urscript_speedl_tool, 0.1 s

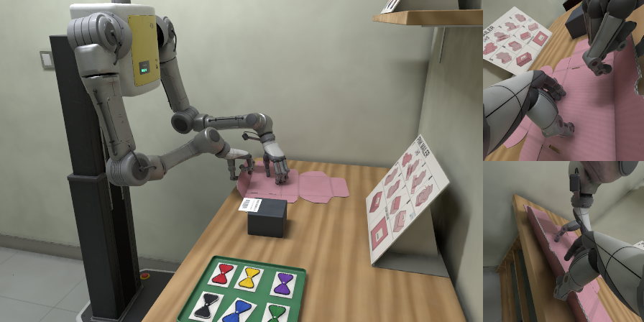R 4 583 1394, 23 97 3, 84 -21 50, 23, tips 15 24 122, 17 80 123, 7 47 81, -11 43 71. L 124 612 1455, 1 100 0, -50 1 87, 62, tips 13 -13 133, 24 -93 135, 6 -90 135, -11 -94 131. Base. Camera 1430, 0 35 94, 100 1 0

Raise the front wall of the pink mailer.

speedl(in_tool([-0.052, -0.132, 0.016, 0.00, 0.00, 0.00]), a=5) # right
rq_move(190) # right
set_thumb([0.000, 0.000, 0.000]) # right
set_index([0.000, 0.000, 0.000]) # right
set_middle([0.000, 0.000, 0.000]) # right
set_ring([0.000, 0.000, 0.000]) # right
speedl(in_tool([0.000, 0.000, 0.000, 0.00, 0.00, 0.00]), a=5) # left
rq_move(91) # left
set_thumb([0.000, 0.000, 0.000]) # left
set_index([0.000, 0.000, 0.000]) # left
set_middle([0.000, 0.000, 0.000]) # left
set_ring([0.000, 0.000, 0.000]) # left
set_base([0.000, 0.000, 0.00])
